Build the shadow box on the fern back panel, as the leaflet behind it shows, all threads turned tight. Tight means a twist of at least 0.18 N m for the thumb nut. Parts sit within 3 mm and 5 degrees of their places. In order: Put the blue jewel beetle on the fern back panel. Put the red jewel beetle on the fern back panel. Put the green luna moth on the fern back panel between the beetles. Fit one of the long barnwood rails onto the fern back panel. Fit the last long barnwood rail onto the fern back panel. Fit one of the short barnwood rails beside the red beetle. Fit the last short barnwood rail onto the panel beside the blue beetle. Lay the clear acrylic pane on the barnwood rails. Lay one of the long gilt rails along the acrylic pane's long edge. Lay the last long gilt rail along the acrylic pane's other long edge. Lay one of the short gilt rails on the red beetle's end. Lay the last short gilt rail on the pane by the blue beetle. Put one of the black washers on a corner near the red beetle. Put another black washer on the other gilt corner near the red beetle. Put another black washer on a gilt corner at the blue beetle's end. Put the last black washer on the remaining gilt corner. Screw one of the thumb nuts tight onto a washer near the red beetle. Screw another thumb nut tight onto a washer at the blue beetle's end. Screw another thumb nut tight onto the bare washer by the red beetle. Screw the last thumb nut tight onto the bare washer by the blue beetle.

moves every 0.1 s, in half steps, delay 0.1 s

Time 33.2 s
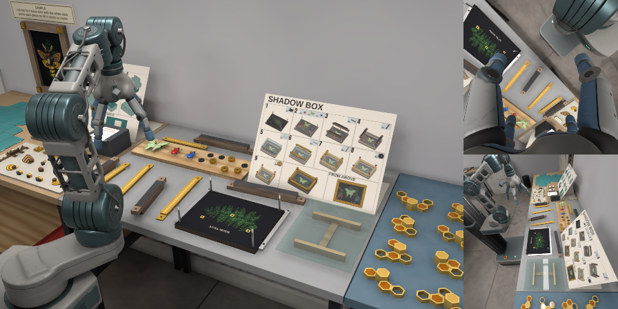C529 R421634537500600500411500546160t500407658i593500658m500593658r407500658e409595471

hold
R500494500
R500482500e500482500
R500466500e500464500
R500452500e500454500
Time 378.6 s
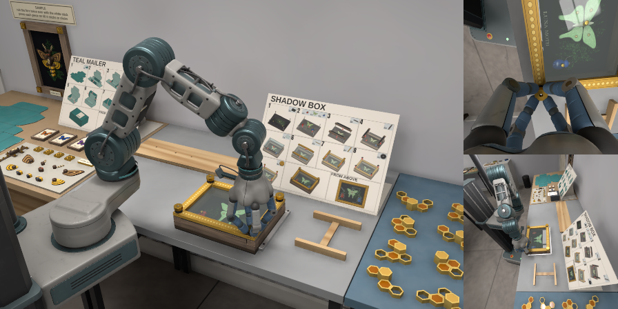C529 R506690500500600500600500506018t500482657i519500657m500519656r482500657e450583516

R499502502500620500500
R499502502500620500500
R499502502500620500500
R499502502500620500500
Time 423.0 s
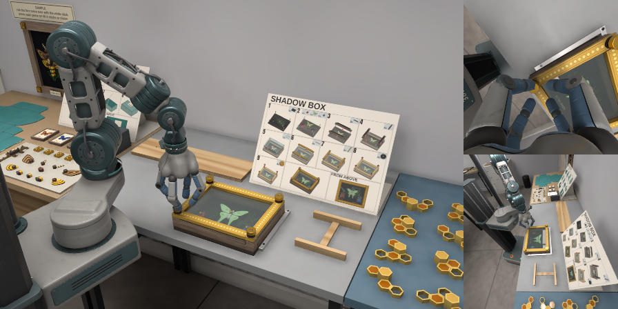C529 R457687528500600500595500468037t500472657i528500657m500528658r472500658e403574529

R484526498500530500500e500510483
R493532495e510516485
R499520497
hold
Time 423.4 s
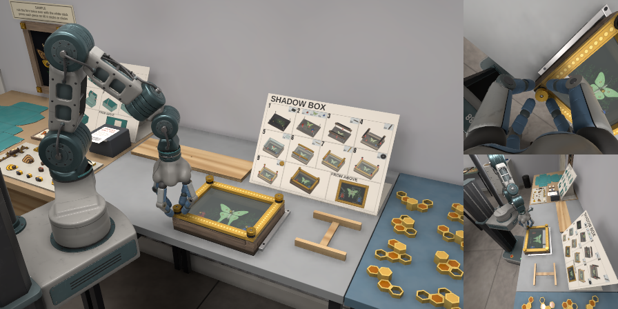C529 R454692528500600500587500451037t500472657i528500657m500528658r471500658e403575527

hold
hold
Rt500504500i495500500m500495500r505500500
hold
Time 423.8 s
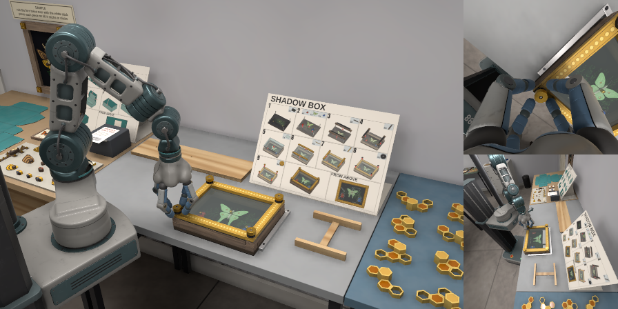C529 R454692528500600500587500451037t500472657i528500657m500528658r471500658e403575527

Rt500505500i495500500m500495500r505500500
Rt500505500i495500500m500495500r505500500
Rt500505500i495500500m500495500r505500500
Rt500505500i495500500m500495500r505500500
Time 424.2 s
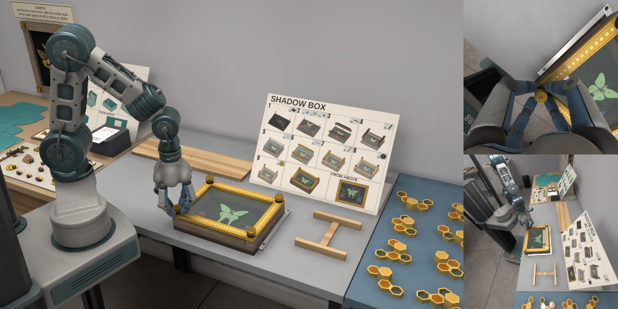C529 R454692528500600500587499451025t500478657i522500657m500522658r477500658e403575527

Rt500505500i495500500m500499500r500500499
Rt500504498i494500497m500492496r508500496
Rt500513492i479500488m500477487r523500487
Rt500518489i472500482m500469481r530500482
Rt500518489i472500482m500469481r531500482
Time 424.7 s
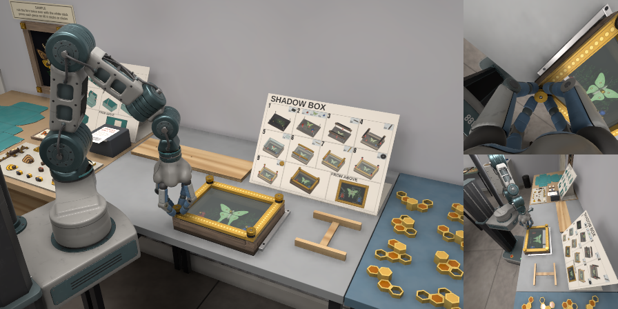C529 R454692528500600500587499451020t500481657i518500657m500521658r479500657e403575527

Rt500520488i469500479m500466478r533500479
Rt500522487i466500476m500463475r536500476
Rt500523486i465500474m500462473r537500474
Ri465500475
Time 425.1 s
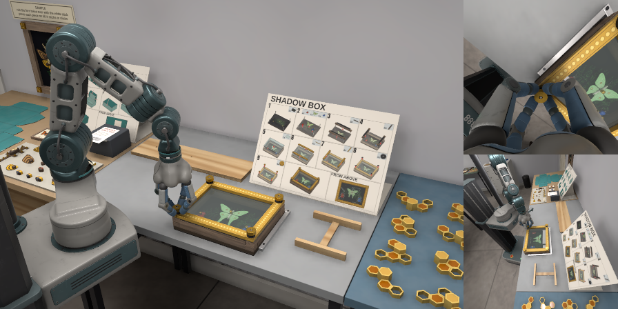C529 R454692528501600500587499451018t500482656i518500657m500520657r480500657e403576527

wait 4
R502496501497502501500
R504492502495502502500
R504488502490500503500
R506484502488500502500
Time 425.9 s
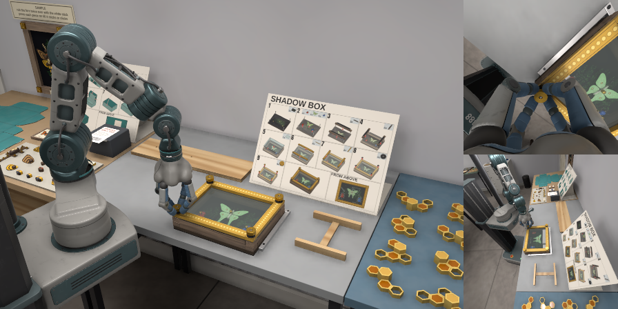C529 R454692528499600497587499451018t500482656i517500656m500519657r480500657e403576528

R507482505486500503500
R506482507488502504500
R505488504493502501500
hold
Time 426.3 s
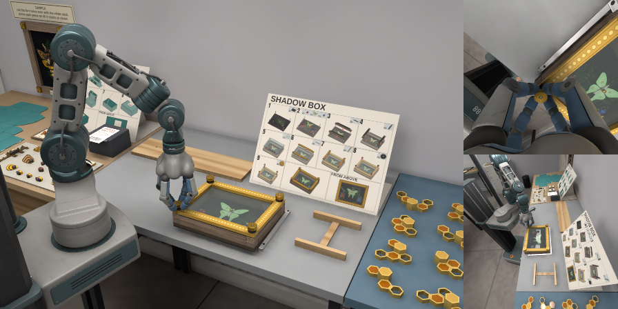C529 R454689529497599488587497451018t500483656i517500656m500519657r480500657e403576530

R502496501
hold
R502494501497500501500
R506480507489500506500
R512460518478500511500
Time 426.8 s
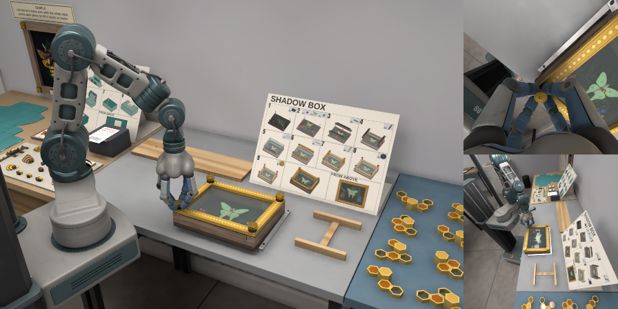C529 R455689529497599488587496451018t500483656i517500656m500519657r480500657e403576530

R518446529470500516500
R521444534467500517500
R519456534472500515500
R513468527480500511500
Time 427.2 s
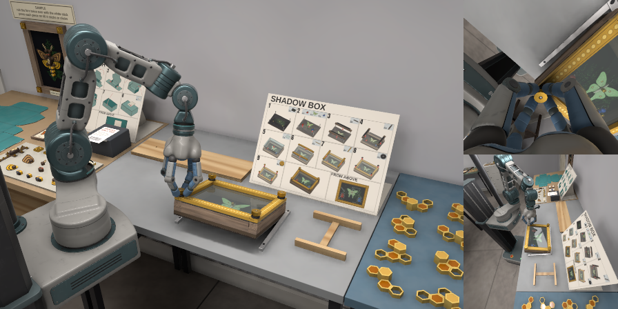C529 R457680533487594470588496452018t500483656i517500656m500519657r480500657e410578537

R508480516486500507500
R504490510491502505500
R502494505
hold
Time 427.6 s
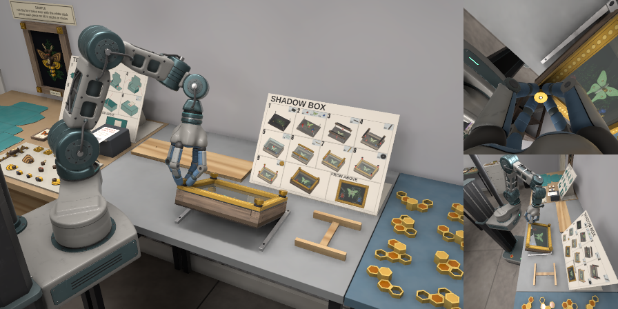C529 R459675538482590460588497452018t500483656i517500656m500519657r481500657e416580544

hold
hold
R497504492503500497500
R493512484509500493500
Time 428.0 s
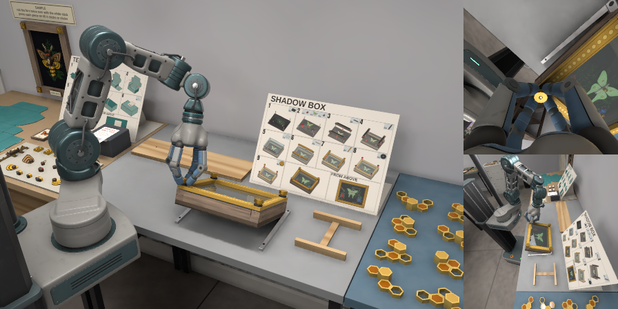C529 R459675538481590460588497452018t500483656i517500656m500519657r480500657e416581544

R489518478515500491500t500522487i465501475m499462473r537501475
R489520478519500490500
R489520478519500490500i465501475m499462473r537501475
R490518483517500490500i465501475m499462473r537501474
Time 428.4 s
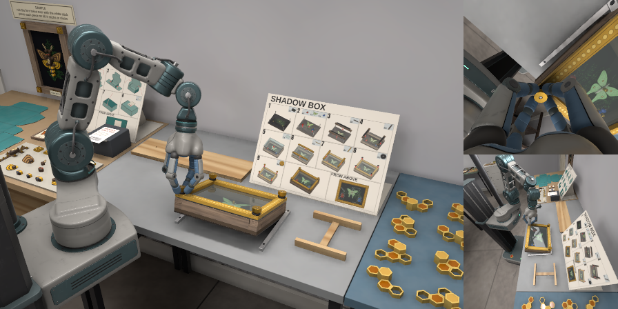C529 R457680534488595471588497452018t500483656i517500656m500519657r480500657e410578538

R492514488511500494500i465501475m499462473r537501474
R494506493506500496500i465501475m499462473r537501474
R497500497i465501475m499462473r537501474
Ri465501475m499462473r537501474
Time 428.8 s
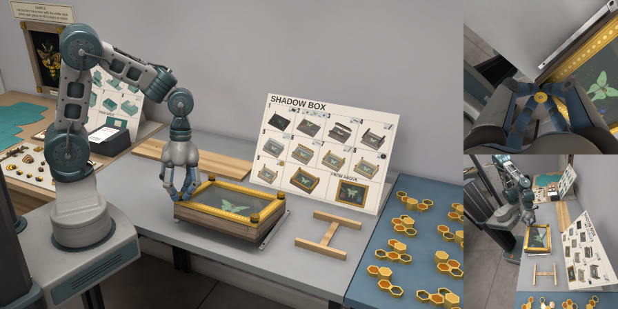C529 R456684531492597478588496452018t500483656i517500656m500519657r481500657e406577534

Ri465501475m498462473r537501474
Ri465501475m498462473r537501474
Ri465501475m498462473r537501474
R499498497503500499500i465501475m498462473r537501474
R497502497i465501475m498462473r537501474
R497500497503502499500i465501475m498462473r537501474
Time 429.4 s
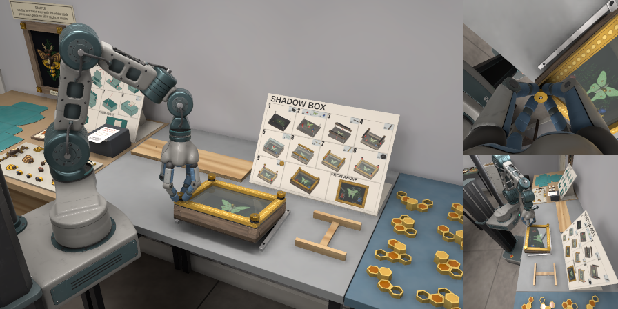C529 R456684531492597479588496452018t500483656i517500656m500519657r481500657e406577533

Ri465501475m498462473r537501474
Ri465501475m498462473r537501474
Ri465501475m498462473r537501474
Ri465501475m498462472r537501474
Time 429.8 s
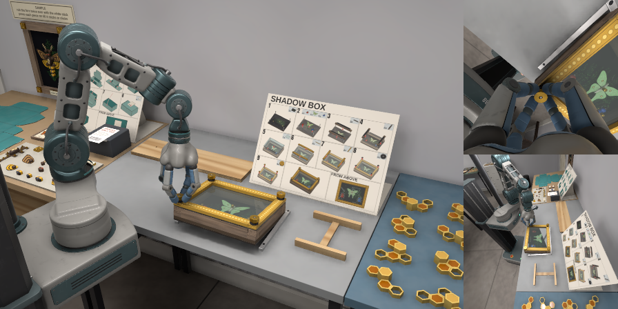C529 R456685531493598480587497451018t500483656i517500656m500519657r481500657e405576533

R499498497501500498500i465501475m498462472r537501474
R497502497503500497500i465501475m498462472r537501474
R497502497i465501475m498462473r537501474
Ri465501475m498462472r537502474
Ri465502475m498462472r537502474
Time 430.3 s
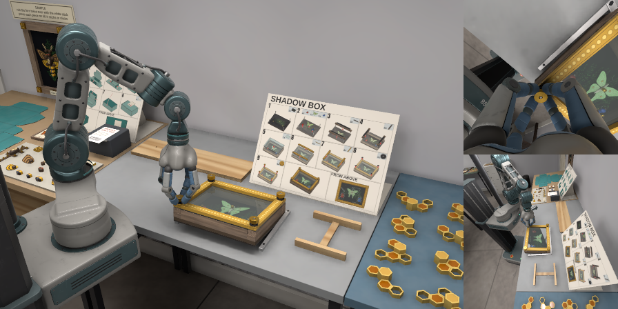C529 R455686531494598482587496452018t500483656i517500656m500519657r481500657e405576532

Ri465502475m498462472r537502474
Ri465502475m498462472r537502474
R499498497501500498500i465502475m498462472r537502474
R497502497503500497500i465502475m498462472r537502474
R496506494506500496500i465502475m498462473r537502474
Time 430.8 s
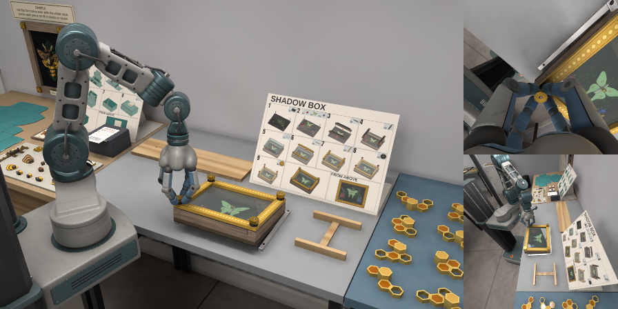C529 R455686530494598482587496452018t500483656i517500656m500519657r481500657e404576532

R496508494508500497500i465502475m498462473r537502474
R496508494508500497500i465502475m498462473r537502474
R497506492506500496500t499521487i465502475m498462472r537502474
R496506494506500496500i465502475m498462473r537502474
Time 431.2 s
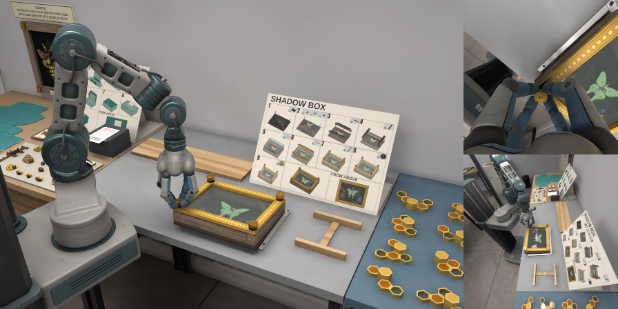C529 R455688529497599487587496452018t500483656i517500656m500519657r481500657e403576530

R498506495506502496500i465502475m498462473r537502474
R498506495505500498500i465502475m498462472r537502474
R498504495505500498500t499521488i465502475m498462472r537502474
R499502497505500498500i465502475m498462472r537502474
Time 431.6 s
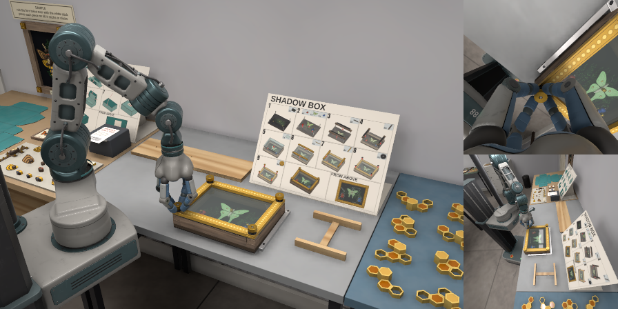C529 R454691528499600492587496451018t500483656i517500656m500519657r481500657e403576529

R499502497507502499500i465502475m498462472r537502474
R499502497507500499500i465502475m498462472r537502474
R500500496506500500500t499521488i465502475m498462472r537502474
R501498498504500500500t499521488i465502475m498462472r537502474
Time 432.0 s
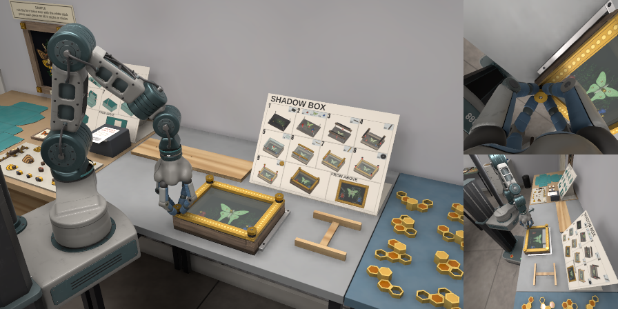C529 R454692528501600496587498451018t500483656i517500656m500519657r481500657e403575528

Rt499521488i465502475m498462472r537502474
Ri465502475m498462472r538502473
Ri465502475m498462472r538502473
Ri465502475m498462472r538502473
Ri465502475m498462472r538502473
Ri465502475m498462472r538502473
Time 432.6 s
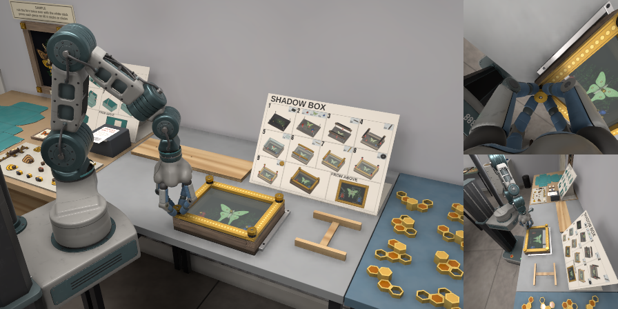C529 R454692528501600498587498451018t500482656i517500656m500519657r481500657e403575528

Rt499521488i465502475m498462472r538502473
Rt499521488i465502475m498462472r538502473
Rt499521488i465502475m498462472r538502473
Rt499521488i465502475m498462472r538502473
Rt499521488i465502475m498462472r538502473
Rt499521488i465502475m497462472r538502473
Rt499521488i465502475m497462472r538502473
Rt499521488i465502475m497462472r538502473
Rt499521488i465502475m497462472r538502473
Rt499521488i465502475m497462472r538502473
Rt499521488i466502475m497462472r538502473
Rt499521488i466502475m497462472r538502473
Rt499521488i466502475m497462472r538502473
Rt499521488i466502475m497462472r538502473
Rt499521488i466502475m497462472r538502473
Rt499521488i466502475m497462472r538502473
Rt499521488i466502475m497462472r538502473
Rt499521488i466502475m497462472r538502473
Rt499521488i466502475m497462472r538502473
Rt499521488i466502475m497461472r538502473
Rt499521488i466502475m497461472r538502473
Rt499521488i466502475m497461472r538502473
Rt499521488i466502475m497462472r538502473
Rt499521488i466502475m497462472r538502473
Rt499521488i466502475m497462472r538502473
Rt499521488i466502475m497462472r538502473
Rt499521488i466502475m497461472r538502472
Rt499521488i466502475m497461472r538502472
Rt499521488i466502475m497461471r538502472
Rt499521488i466502475m497461471r538502472
Rt499521488i466502475m497461471r538502472
Rt499521488i466502475m497462471r538502472
Rt499521488i466502475m497461471r538502472
Rt499521488i466502475m497461471r538502472
Rt499521488i466502475m497461471r538502472
Rt499521488i466502475m497461471r538502472
Rt499521488i466502475m497461471r538502472
Rt499521488i466502475m497461471r538502472
Rt499521488i466502475m497461471r538502472
Rt499521488i466502475m497461471r538502472
Rt499521488i466502475m497461471r538502472
Rt499521488i466502475m497461471r538502472
Rt499521488i466502475m497461471r538502472
Rt499521488i466502475m497461471r538502472
Rt499521488i466502475m497461471r538502472
Rt499521488i466502475m497461471r538502472
Rt499521488i466502475m497461471r538502472
Rt499521488i466502475m497461471r538502472
Rt499521488i466502475m497461471r538502472
Rt499521488i466502475m497461471r538502472
Rt499521488i466502475m497461471r538502472
Rt499520488i466502475m497461471r539502472
Rt499520488i466502475m497461471r539502472
Rt499520488i466502475m497461471r539502472
Rt499521489i466502476m497461472r539502472
Rt499521489i466502476m497461472r539502472
Rt499521489i466502476m497461472r539502472
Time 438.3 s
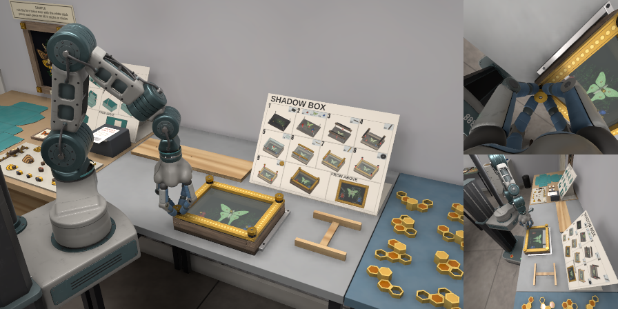C529 R454692528501600498587499451018t500482656i517500656m500519657r481500657e403575528

Rt499521488i466502476m497461472r539502472
Rt499521488i466502476m497461472r539502472
Rt499521488i466502476m497461472r539502472
Rt499521488i466502476m497461472r539502472
Rt499521488i466502476m497461472r539502472
R500500500t499519489i469502478m497465475r536502475
Rt500509496i485501492m498483491r517501491
Rt500499500i501500500m500501500r499500500
Rt500497500i503500500m500503500r497500500
Rt500496500i504500500m500504500r496500500
Rt500487500i513500500m500512500r488500500
Rt500475500i524500500m500523500r476500500
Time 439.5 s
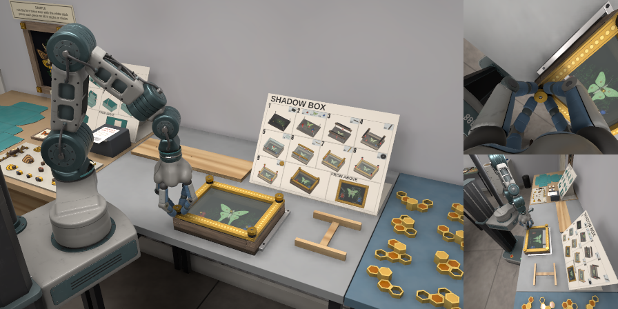C529 R454692528501600498587498451026t500478657i521500657m500523657r477500657e403575528

Rt500479501m500520500r480500500
hold
Ri506500500r496500500
hold
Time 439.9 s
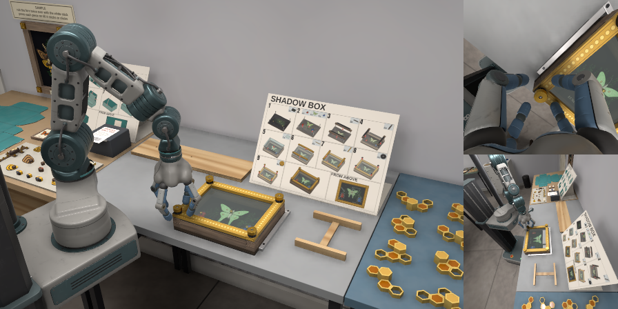C529 R454692528501600498587498451068t500456657i542500657m500543658r457500657e403575528

hold
hold
R502484501500494500500
R506466500500486500500
R522462505499462502500
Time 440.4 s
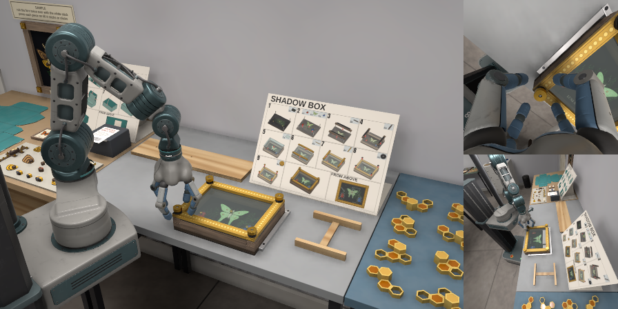C529 R454690528501600498589498454070t500455658i544500657m500544657r456500658e402575528

R540474508501430503500
R553488508501408503500
R555494509499402502500e539514499
R555496509500402500500
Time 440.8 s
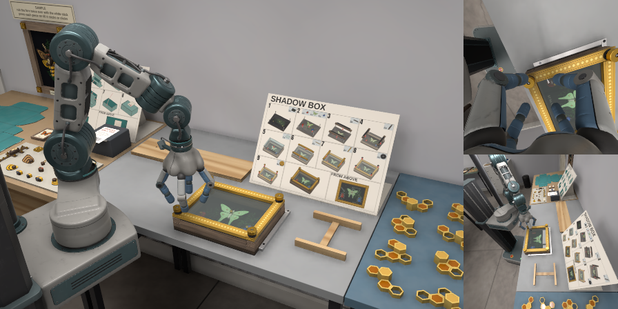C529 R463685529500600499600500504070t500455658i544500657m500544657r456500658e405575528

R553498508500402500500
R556500510500400500500
R555500509500400500500
R553500508500400500500
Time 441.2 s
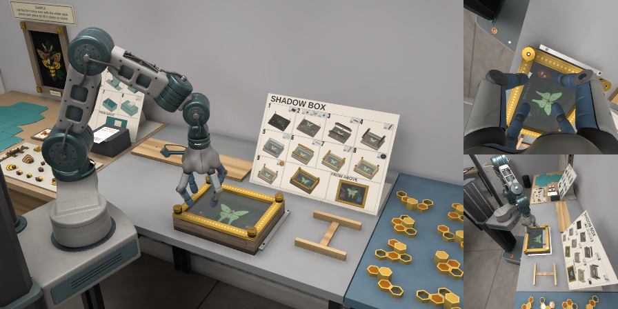C529 R474685531500600499572501570070t500455658i544500657m500544657r456500658e414578529

R555500509500400500500
R555498509500404500500
R551498508500408500500
R541500506502424501500
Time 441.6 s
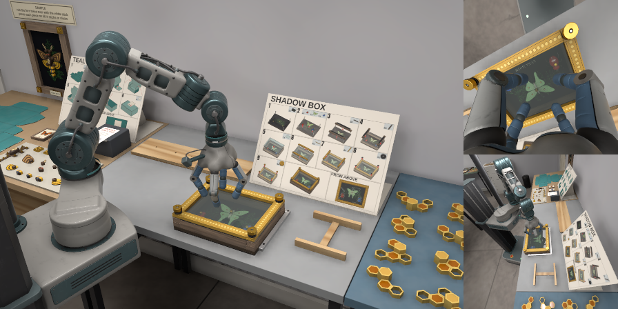C529 R486685533500600499508501600070t500455658i544500657m500544657r456500658e423581530

R530500506502444501500
R518498503501468498500e504510500
hold
hold
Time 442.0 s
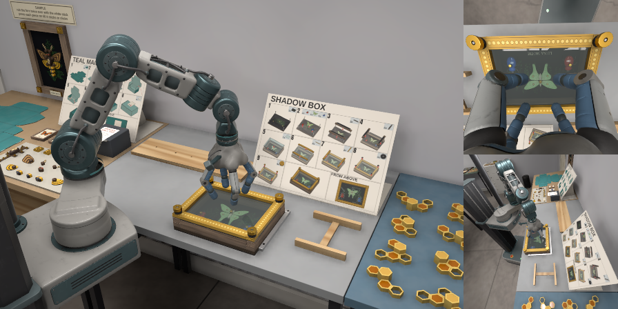C529 R491685534500600500473500596070t500455658i544500657m500544657r456500658e429584531

R500500500500500500500
R500502500
Rt500503500i499500501m500498500r503500500
R492500499500514500500t500512500i489500501m500488500r512500500
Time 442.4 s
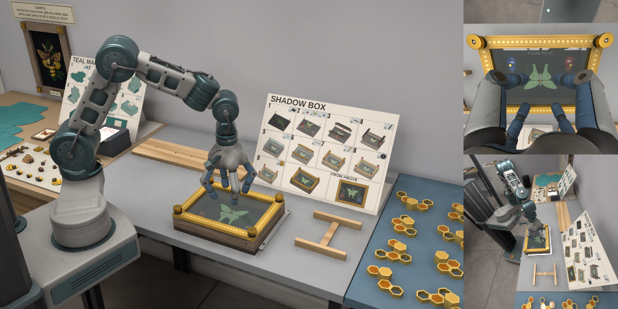C529 R491685534500600500473500596070t500455658i544500657m500544657r456500658e428584531

R482500497500532500500t500512500i489500500r512500500
R468500494500556500500t500512500i487500500m500488500r512500500
R460500492500574500500t500505498i493500498m500494498r507500498
R454500492500586500500t500502500i499500500m500499500r502500500
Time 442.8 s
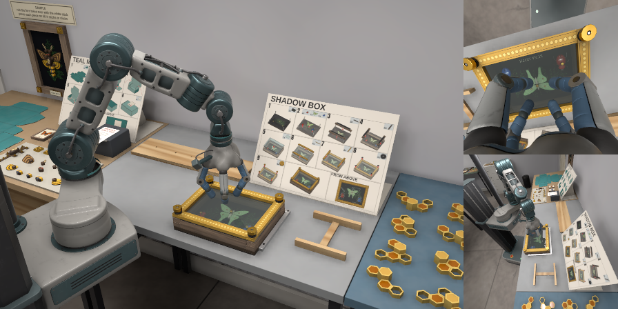C529 R486685533500600500502500600044t500469658i533500658m500532657r468500658e425583530

R450502490500590500500t500505499i493500498m500493498r507500498
R448502490500592500500t500513496i482500493m500482493r518500493
R450500490500592500500t500499500i500500501m500500501r499500500
R449500492499592502500t500497501i503500502m500503502r496500502
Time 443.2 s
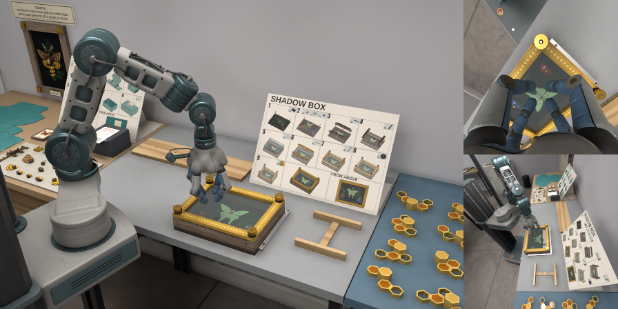C529 R476685531501600500563500578025t500477655i522500654m500522654r479500654e417579529

R450502490501594503500
R450502490502594501500
R450502490500592500500
R452504491500590500500
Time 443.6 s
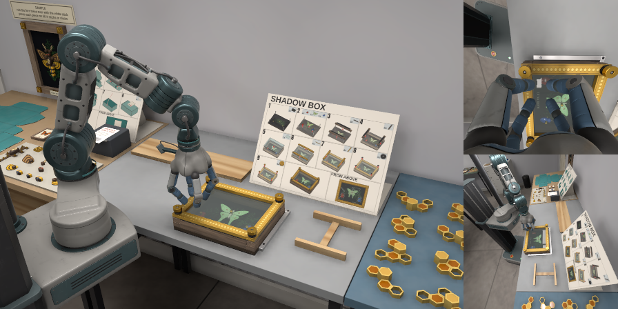C529 R465685530501600500598499520037t500472657i528500657m500528657r472500657e409576528

R452506491499590502500
R460512492499578502500
R467518495500560500500
R480524496500536500500e499504493
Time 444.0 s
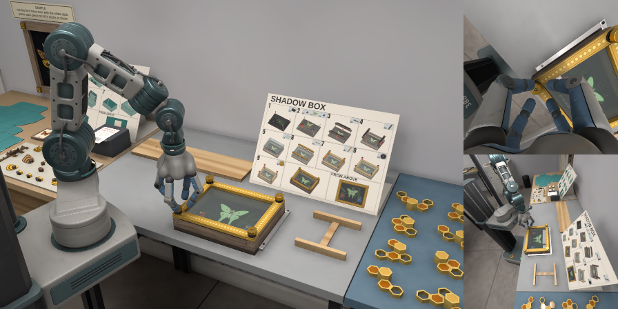C529 R456688528500600500592500462037t500472657i528500657m500528657r472500657e402575528

R492528499
R498522499
hold
hold
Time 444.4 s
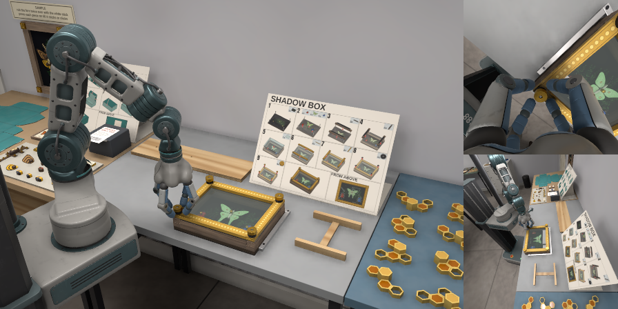C529 R454692528500600500588500452037t500472657i528500657m500528657r472500657e403576527

hold
Rt500501500i498500500m500498500r502500500
Rt500504500i495500500m500496500r504500500
Rr505500500
Rt500504500i495500500m500496500r505500500
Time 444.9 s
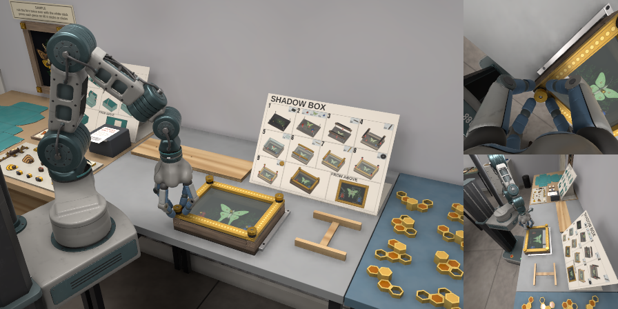C529 R454692528500600500588500452033t500474657i526500657m500526657r474500657e403576527

Rt500504500i495500500m500496500r505500500
Rt500504500i495500500m500496500r505500500
Rt500504500i495500500m500496500r505500500
Rt500504500i495500500m500496500r499500500
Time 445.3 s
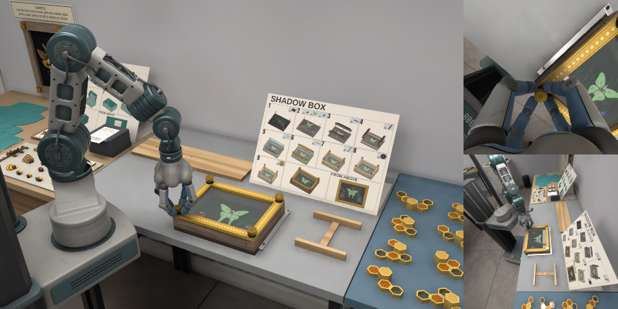C529 R454692528500600500588500452024t500479657i520500658m500522657r479500658e403576527

Rt500504500i500500499m500501500r499500499
Rt500506497i489500494m500490495r512500494
Rt500514492i476500486m500477487r527500486
Rt500517490i471500483m500471483r530500483
Rt500518489i470500481m500470482r531500481
